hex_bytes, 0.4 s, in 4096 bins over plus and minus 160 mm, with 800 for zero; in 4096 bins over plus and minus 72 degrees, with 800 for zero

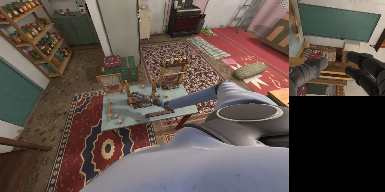R -118 777 563, -97 -2 25, 1 -100 -6, 32, tips 0 -28 177, 15 27 178, -15 27 178. Base. Head -23 53. Camera 995, 0 81 59, 100 0 0

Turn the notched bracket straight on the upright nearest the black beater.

80781A8718017E4802C95800800800800800800800800800800800800800800
